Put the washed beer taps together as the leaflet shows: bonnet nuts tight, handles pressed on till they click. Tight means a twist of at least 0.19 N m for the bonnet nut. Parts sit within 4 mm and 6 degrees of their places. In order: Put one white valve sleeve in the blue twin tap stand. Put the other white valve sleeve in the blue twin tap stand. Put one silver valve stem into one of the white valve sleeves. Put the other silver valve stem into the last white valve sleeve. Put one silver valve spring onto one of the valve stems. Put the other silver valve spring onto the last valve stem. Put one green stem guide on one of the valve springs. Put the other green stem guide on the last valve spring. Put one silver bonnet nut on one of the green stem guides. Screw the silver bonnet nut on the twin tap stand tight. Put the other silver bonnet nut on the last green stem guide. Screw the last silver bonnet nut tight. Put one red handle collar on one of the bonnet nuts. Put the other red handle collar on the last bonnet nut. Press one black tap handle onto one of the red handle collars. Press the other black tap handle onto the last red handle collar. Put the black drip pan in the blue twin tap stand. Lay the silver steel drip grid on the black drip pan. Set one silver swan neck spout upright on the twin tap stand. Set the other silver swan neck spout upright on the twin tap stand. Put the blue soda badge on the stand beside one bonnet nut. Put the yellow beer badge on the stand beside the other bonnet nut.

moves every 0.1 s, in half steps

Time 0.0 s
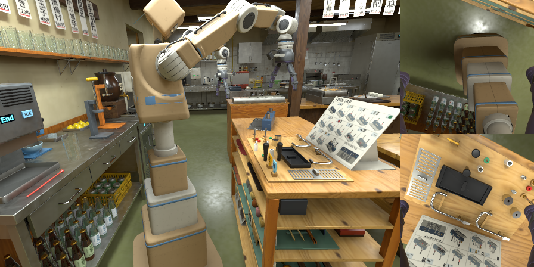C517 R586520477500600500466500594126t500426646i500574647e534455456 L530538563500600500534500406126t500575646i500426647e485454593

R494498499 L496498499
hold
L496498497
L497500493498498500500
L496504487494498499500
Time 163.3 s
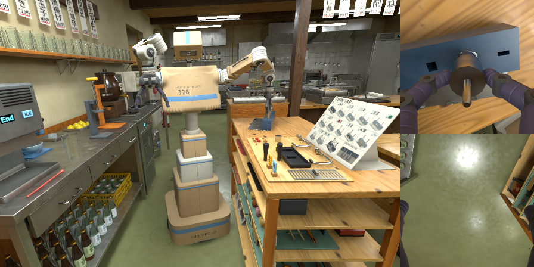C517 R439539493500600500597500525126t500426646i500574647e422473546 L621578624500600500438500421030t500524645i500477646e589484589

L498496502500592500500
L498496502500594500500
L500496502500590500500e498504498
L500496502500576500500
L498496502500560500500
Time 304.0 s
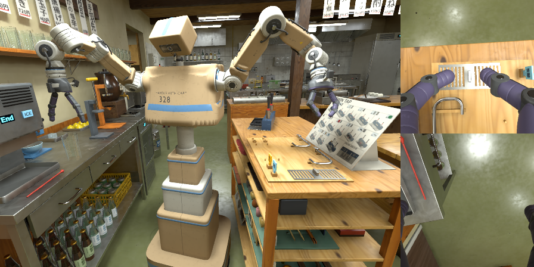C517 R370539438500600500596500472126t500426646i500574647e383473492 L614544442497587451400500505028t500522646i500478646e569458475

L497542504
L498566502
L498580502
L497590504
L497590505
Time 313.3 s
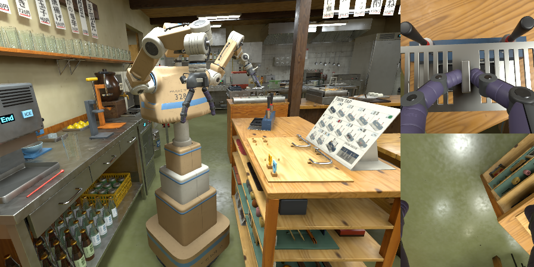C517 R495539431500600500572500569126t500426646i500574647e455473469 L610534659547586479459500409004t500509646i500489646e558454627

hold
L496516499
L496542501
L496566501
L496580499
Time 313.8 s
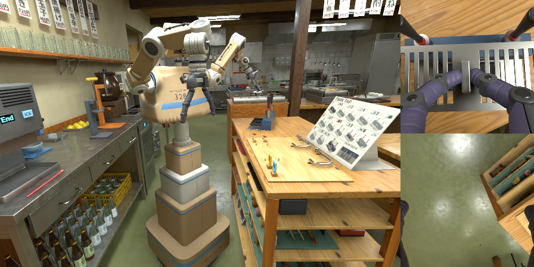C517 R495539431500600500572500569126t500426646i500574647e455473469 L611543659547586479459500409004t500509646i500489646e562458628

L495586497
L494580499
L494568499500500500500
L494554499
L496536499
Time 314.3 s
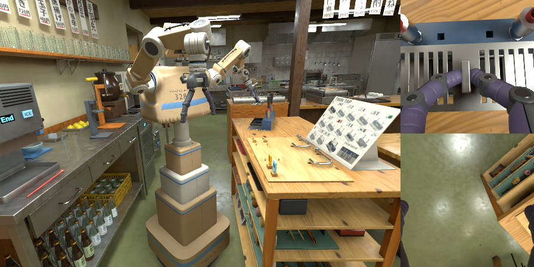C517 R495539431500600500572500569126t500426646i500574647e455473468 L610565658547586479459500409004t500509646i500489646e571469634

L496524499
hold
L496498501
hold
hold
hold
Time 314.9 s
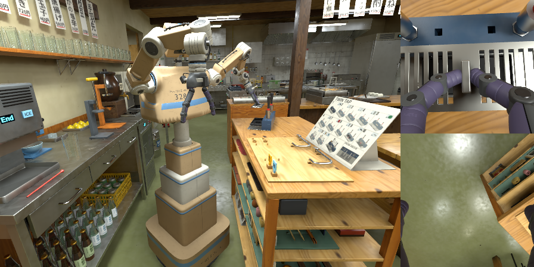C517 R495539431500600500572500569126t500426646i500574647e455473468 L610569658547586479459500409004t500509646i500489646e573471635

hold
hold
L496494501
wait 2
L496514499500500502500
L498536498501500504500
L498548498501500506500
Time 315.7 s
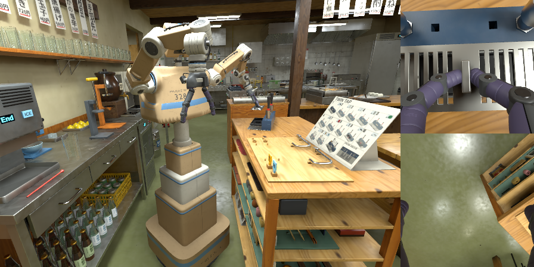C517 R495539431500600500572500569126t500426646i500574647e455473468 L610575658545587479459499409004t500509646i500489646e574474636

L498552498501500506500
L498554498502498509500
L496556497504498511500
L496550497503500507500
L496550497501500504500
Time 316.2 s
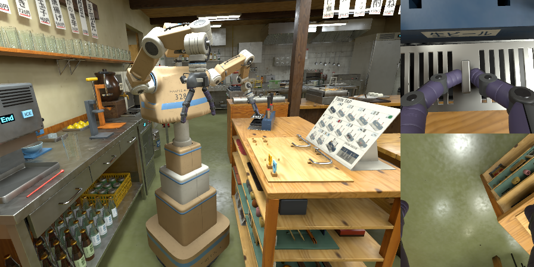C517 R495539431500600500572500569126t500426646i500574647e455473468 L611591657538590480460497409004t500509646i500489646e579483638

L498538500
L498528502
L496518501
L496512501
L501502506
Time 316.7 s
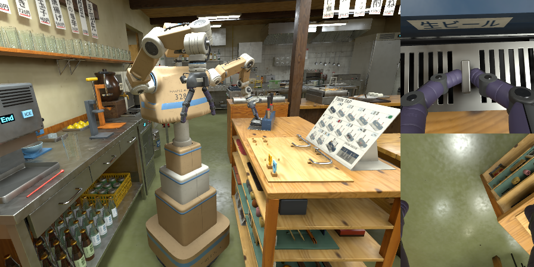C517 R495539431500600500572500569126t500426646i500574647e455473468 L611599657537591481460497408004t500509646i500489646e580489642

L502498511502500500500
L500500508504500499500
L498504500507500497500
L503500495507500497500
L507498493503500496500
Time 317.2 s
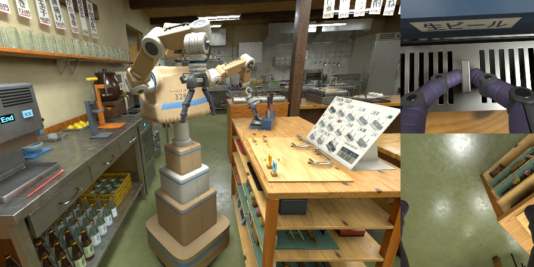C517 R495539431500600500572500569126t500426646i500574647e455473468 L612600658539591484460501409004t500509646i500489646e580490641

L501500496496500489500
L494504501491500482500
L492504500493500484500
L492500500
L492498498
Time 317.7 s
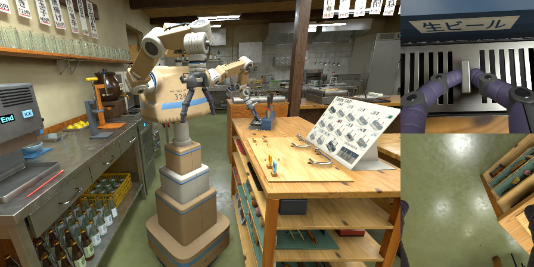C517 R495539431500600500572500569126t500426646i500574647e455473468 L612601658547586481460501408004t500509646i500489646e579493646

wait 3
L496500501t500490495i500516492
Lt500499500i500501500
Lt500502500i500498500
Lt500504500i500497500
Lt500510500i500493500
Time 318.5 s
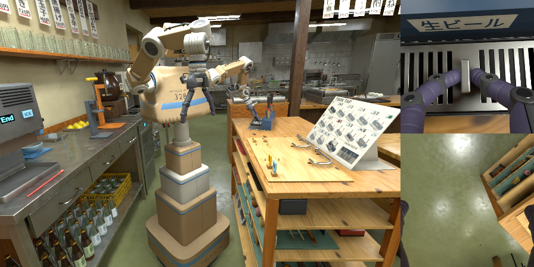C517 R495539431500600500572500569126t500426646i500574647e455473469 L612601658547586481460501408008t500511646i500486646e579493646

Lt500511500i500492500
Lt500511501i500495500
Lt500509501
Lt500504501
L498498500t500495499i500509497
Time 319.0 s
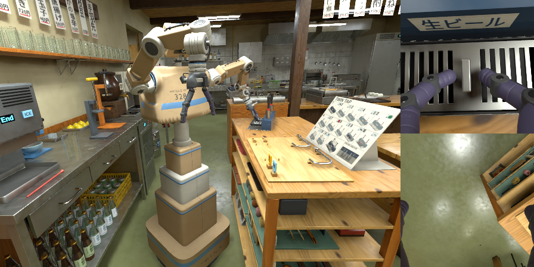C517 R495539431500600500572500569126t500426646i500574647e455473469 L612601658547586481460501408025t500521645i500480646e579493646

Lt500486496i500519493
L498498500t500479492i500528487
Lt500504502i500493503
L496482497t500512504i500487504
L496458497t500514504i500485504e497470485
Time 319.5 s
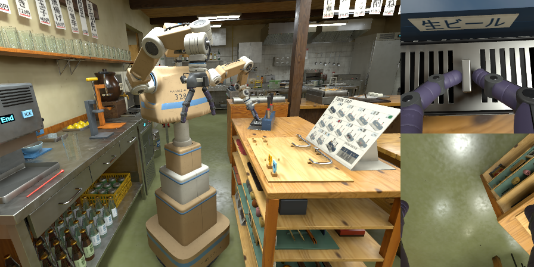C517 R495539431500600500572500569126t500426646i500574647e455473468 L612601658547586481460501408016t500517645i500484646e579493645

L499430494503504507500t500506501i500492501
L500408488507510516500t500500499i500499500
L502396482513516527500t500498499i500502499
L504388478519522538500
L504388478526526544500i500502500
